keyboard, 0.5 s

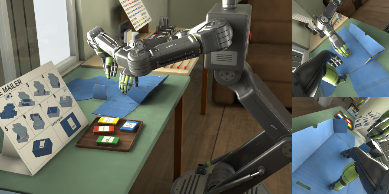R -75 712 1900, -1 100 -4, -33 -4 -94, 96, tips 15 -14 121, 21 106 124, 4 107 125, -13 107 122, -28 104 102. L -167 592 1760, -1 100 -8, -33 -8 -94, 38, tips 15 -21 125, 21 -73 126, 4 -74 126, -12 -74 122, -28 -75 109. Base. Camera 727, 0 37 93, 100 1 0

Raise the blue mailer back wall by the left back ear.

R> a1 w1 x6 L> a42 f26 w24 i3 e1 l1 x8 index 0 3 -1 middle -1 0 -1
